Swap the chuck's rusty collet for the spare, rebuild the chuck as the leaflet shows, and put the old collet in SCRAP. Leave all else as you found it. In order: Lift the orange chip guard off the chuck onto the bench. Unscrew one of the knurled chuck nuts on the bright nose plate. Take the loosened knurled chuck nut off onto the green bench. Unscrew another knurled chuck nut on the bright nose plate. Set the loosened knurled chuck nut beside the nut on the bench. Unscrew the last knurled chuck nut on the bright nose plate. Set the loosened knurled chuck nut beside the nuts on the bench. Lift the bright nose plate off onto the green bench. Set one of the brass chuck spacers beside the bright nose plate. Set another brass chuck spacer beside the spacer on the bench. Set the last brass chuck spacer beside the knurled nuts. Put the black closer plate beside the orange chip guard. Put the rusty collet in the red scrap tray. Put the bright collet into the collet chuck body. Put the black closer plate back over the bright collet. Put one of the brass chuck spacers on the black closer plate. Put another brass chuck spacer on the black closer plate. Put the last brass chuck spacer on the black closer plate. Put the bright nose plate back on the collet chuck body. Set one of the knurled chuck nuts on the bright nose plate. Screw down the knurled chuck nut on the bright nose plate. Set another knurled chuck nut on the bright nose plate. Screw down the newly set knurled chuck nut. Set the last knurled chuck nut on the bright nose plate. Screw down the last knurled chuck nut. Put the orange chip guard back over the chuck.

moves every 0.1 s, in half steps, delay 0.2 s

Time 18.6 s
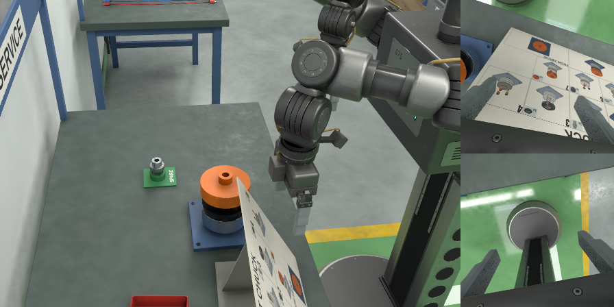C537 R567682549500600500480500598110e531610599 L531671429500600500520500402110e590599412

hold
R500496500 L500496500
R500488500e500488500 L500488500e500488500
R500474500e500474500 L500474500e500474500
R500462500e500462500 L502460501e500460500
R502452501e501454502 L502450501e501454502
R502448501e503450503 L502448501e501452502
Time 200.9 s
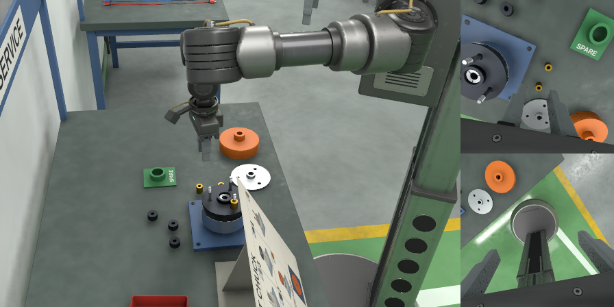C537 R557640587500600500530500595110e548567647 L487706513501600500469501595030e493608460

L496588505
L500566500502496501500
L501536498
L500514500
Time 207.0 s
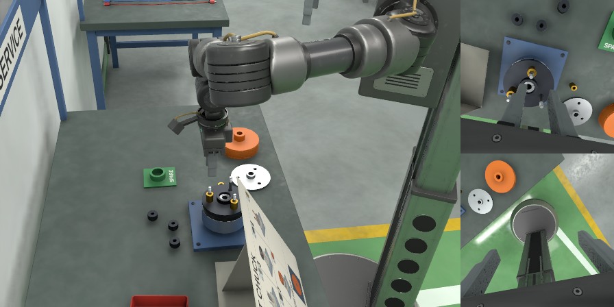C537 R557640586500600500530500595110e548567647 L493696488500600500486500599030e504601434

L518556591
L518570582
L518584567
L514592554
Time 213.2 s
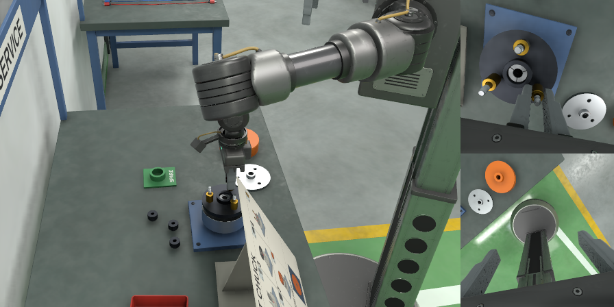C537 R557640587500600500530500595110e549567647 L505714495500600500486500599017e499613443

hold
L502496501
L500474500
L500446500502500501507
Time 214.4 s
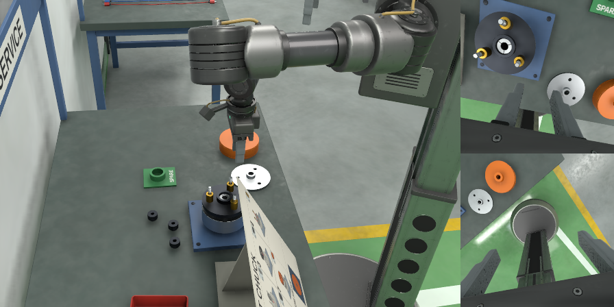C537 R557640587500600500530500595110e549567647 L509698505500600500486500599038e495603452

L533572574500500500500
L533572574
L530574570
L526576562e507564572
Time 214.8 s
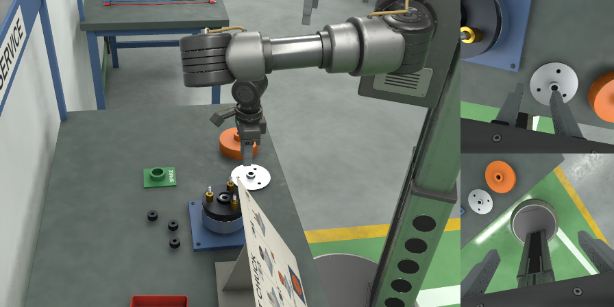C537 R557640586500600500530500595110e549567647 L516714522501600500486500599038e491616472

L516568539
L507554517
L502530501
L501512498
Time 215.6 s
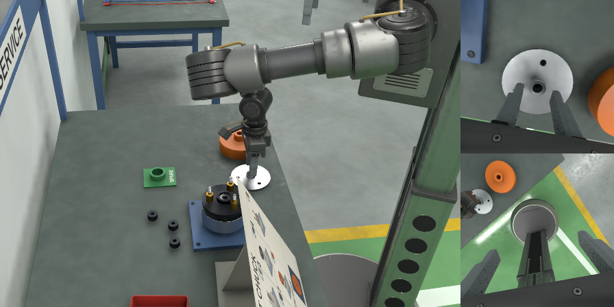C537 R557640586500600500530500595110e549567647 L520731532500600500486500599038e493632487

L500522500
L501530498
L500528500
L500516500
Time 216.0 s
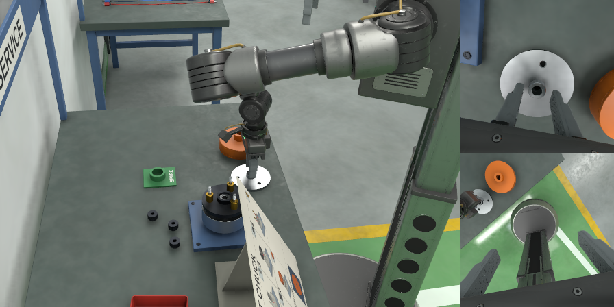C537 R557640587500600500530500595110e549567647 L520734532500600500486500599038e493633487

hold
L500500500
L500500500500500500462
hold
hold
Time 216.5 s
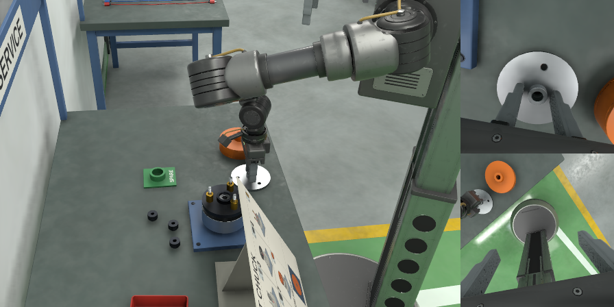C537 R557640587500600500530500595110e549567647 L520737532500600500486500599038e494636487

hold
hold
hold
L501470498
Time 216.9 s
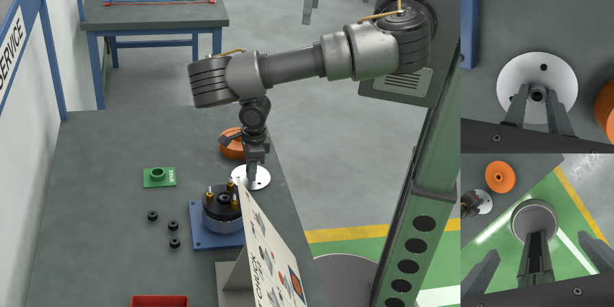C537 R557640587500600500530500595110e549567647 L520737532500600500486500599026e494636487

L498436495
L494402490e480420486
L491386478e483406476
L484382461e489404454
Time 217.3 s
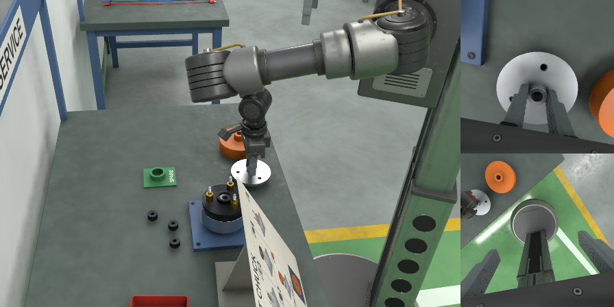C537 R557640587500600500530500595110e549567647 L520730531500600500486500599026e493633486

L477392442e495406428
L469416422e505422404
L462434410e516438385
L457454397e528456367
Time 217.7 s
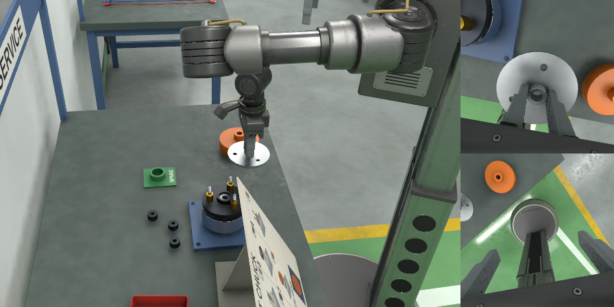C537 R557640587500600500530500595110e549567647 L517711524500600500486500599026e490614477

L457470392e539472366
L456486389e548488370
L458500395e552496381
L465506416
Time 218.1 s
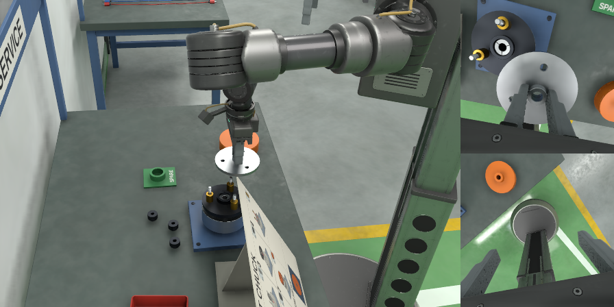C537 R557640587500600500530500595110e549567647 L508701502500600500487500599026e495605452

L475512441
L487508471
hold
hold
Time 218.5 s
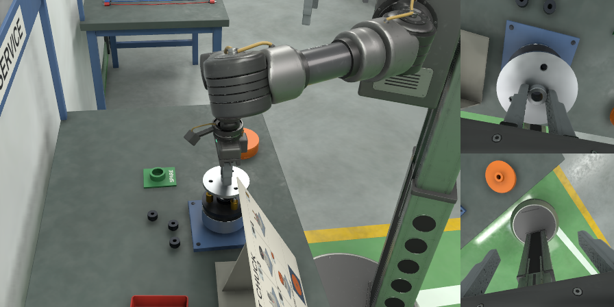C537 R557640586500600500530500595110e549567647 L502703487501600500486500599026e504606434

hold
hold
hold
L503506499
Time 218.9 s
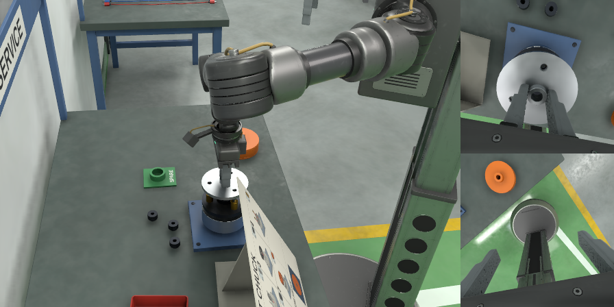C537 R557640587500600500530500595110e549567647 L501703486500600500486500599026e505606433

L502514501
L502512501500502500500
hold
hold
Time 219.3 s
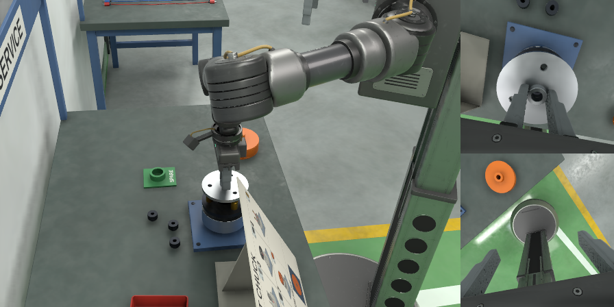C537 R557640587500600500530500595110e549567647 L501706486500600500487500599026e504607433

hold
L500506500
L500516500
L500520500
L500514500
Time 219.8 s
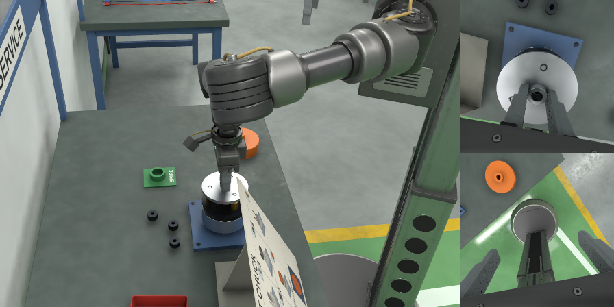C537 R557640587500600500530500595110e549567647 L501707486500600500487500599026e504608433

L500506500
hold
hold
hold
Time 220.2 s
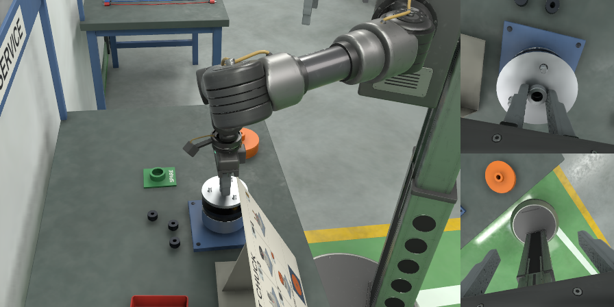C537 R557640587500600500530500595110e549567647 L501710486501600500487500599026e504611433

L500496500
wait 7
L502496501500500500515
L502500501500500500512
hold
hold
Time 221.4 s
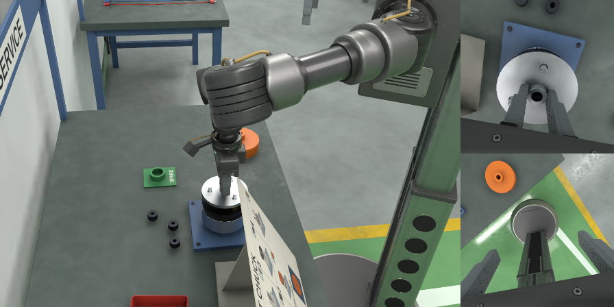C537 R557640587500600500530500595110e549567647 L501710486501600500487500599026e504611433

hold
L498482499
L499452497
L477446484
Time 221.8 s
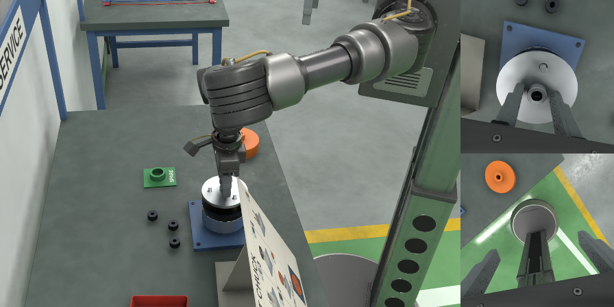C537 R557640587500600500530500595110e549567647 L501710486500600500487500599038e504611434

L442468460
L414498444
L402520436
L407544439e502514496
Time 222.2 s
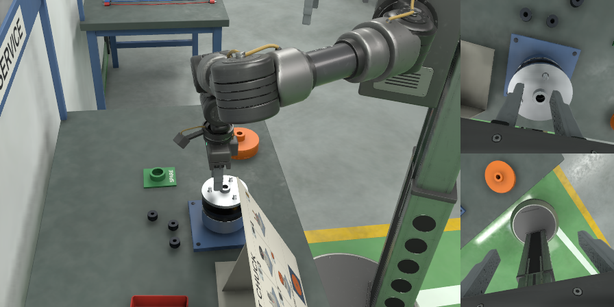C537 R557640587500600500530500595110e549567647 L494702481500600500487500599038e507606430

L417564446
L437586460
L455602474
L477602484
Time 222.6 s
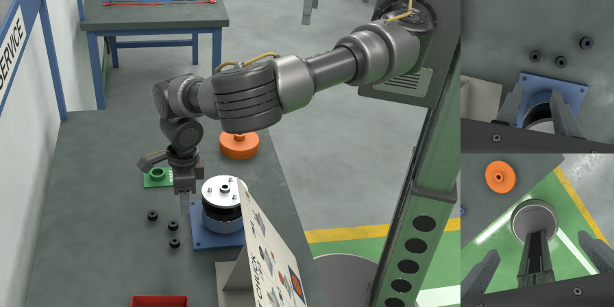C537 R557640586500600500530500595110e549567647 L476711470501600500487500599038e507609428

L488586492
L496556498
L502524501
hold
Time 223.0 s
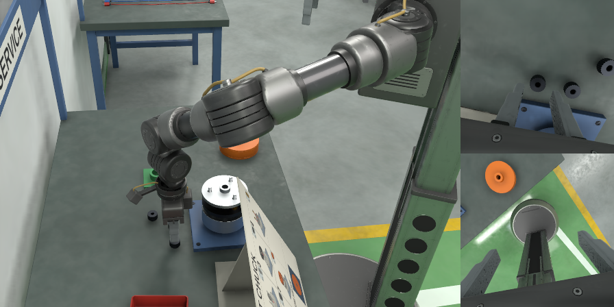C537 R557640587500600500530500595110e549567647 L471730467501600500487500599038e505620434

hold
hold
L500516500
L499532502
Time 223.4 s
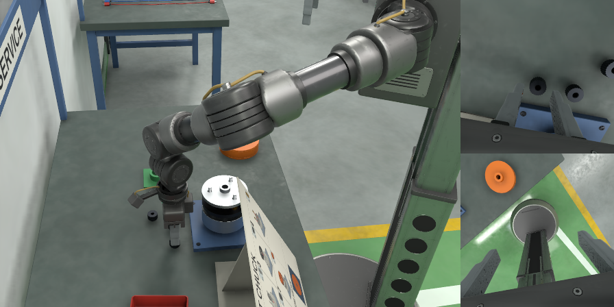C537 R557640587500600500530500595110e549567647 L472731467501600500487500599038e505622434

L500534500
L502524501
hold
L502504501
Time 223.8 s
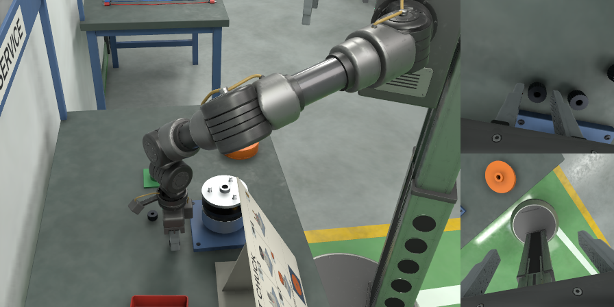C537 R557640587500600500530500595110e549567647 L471736467501600500487500599038e504625436

hold
L500500500500500500462
hold
hold
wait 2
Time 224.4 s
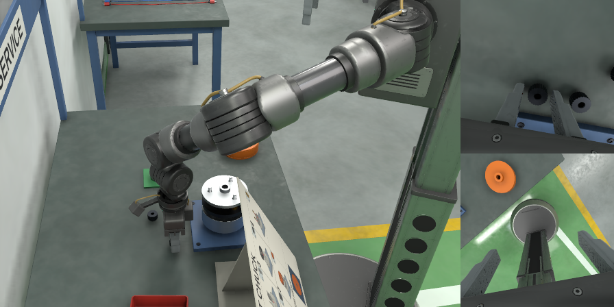C537 R557640587500600500530500595110e549567647 L472737467501600500487500599038e504626436

hold
hold
hold
hold
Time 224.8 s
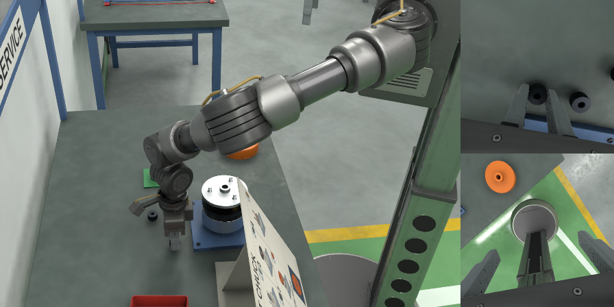C537 R557640587500600500530500595110e549567647 L472737467501600500487500599024e504626436

hold
L500474500500492500500e502480492
L502446501500482500500e503460484
L507416504500472500500e509448473
L515402505500468500500
L522396509500466500500
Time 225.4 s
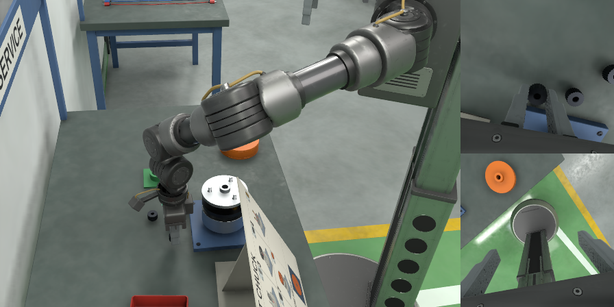C537 R557640587500600500530500595110e549567647 L472731467500600500479500598024e504622435

L532398511500464500500
L548410517500464500500
L564422520499464497500
L582440527499464497500
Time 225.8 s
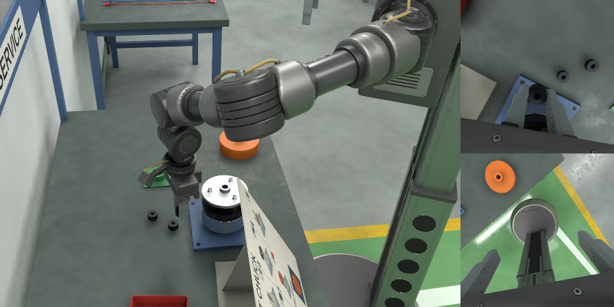C537 R557640587500600500530500595110e549567647 L477710469499600500457499590024e508612427

L593462532499464497500
L597486534501464498500e504494495
L596502531501466498500
L576516526501472498500
